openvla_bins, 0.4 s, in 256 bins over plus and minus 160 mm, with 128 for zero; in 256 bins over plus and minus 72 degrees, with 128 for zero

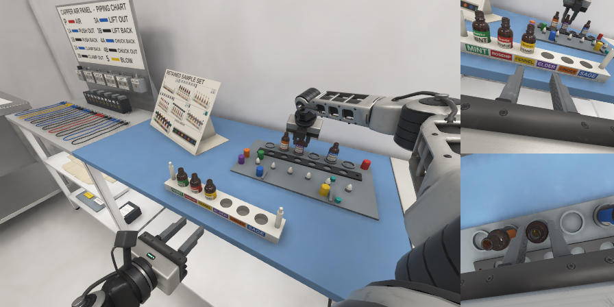R 278 -44 730, 20 55 81, 88 27 -40, 32. L -92 171 428, 49 -32 81, 87 27 -41, 41. Base. Camera 422, 0 -84 -55

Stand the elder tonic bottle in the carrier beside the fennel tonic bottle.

128 127 127 128 128 128 58 128 128 128 128 128 128 95 128 128 128
